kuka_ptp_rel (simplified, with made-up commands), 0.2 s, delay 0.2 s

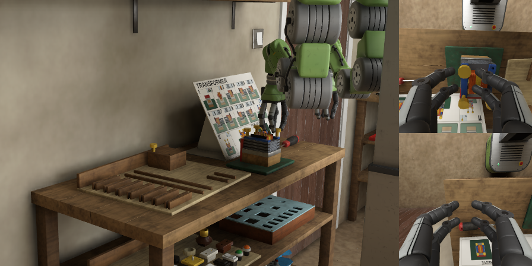R joints 51 -22 83 53 62 -151 -78, 332 -504 135, 0 0 -100, 0 100 0, 22, tips 18 -19 147, 18 19 147, -18 19 147, -18 -19 146. L joints -52 4 78 21 47 -130 8, 385 -187 133, 0 1 -100, 0 100 1, 36, tips 19 25 146, 18 -27 147, -18 -21 145, -18 21 145. Torso joints 766. Base. Camera -513 1476 536, 57 -79 -22, -81 -59 2

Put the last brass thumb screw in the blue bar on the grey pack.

R: GRIP(22.6)
L: PTP_REL {A1 0.05, A2 0.31, A3 0.72, A4 -0.54, A5 0.54, A6 -0.82, A7 0.49}
L: GRIP(36.2)
